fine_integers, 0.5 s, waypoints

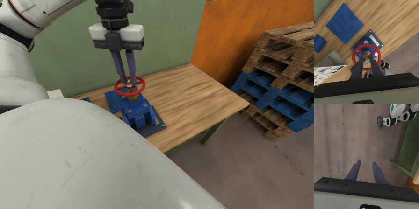R 382 -588 1128, 0 0 -100, 40 92 0, 45. L 309 338 1092, -1 0 -100, 56 -83 -1, 26. Base. Head 40 49. Camera 130 50 1325, 50 43 -75, 64 -76 0
38160,-58785,112767,6429,30702,3,4544,30929,33768,109232,-29980,-9259,115,2591,0,0,0,7004,8501

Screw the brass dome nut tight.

38164,-58785,112769,6429,30703,3,4544,30921,33772,109130,-30071,-9037,96,0,-1,0,0,6996,8501
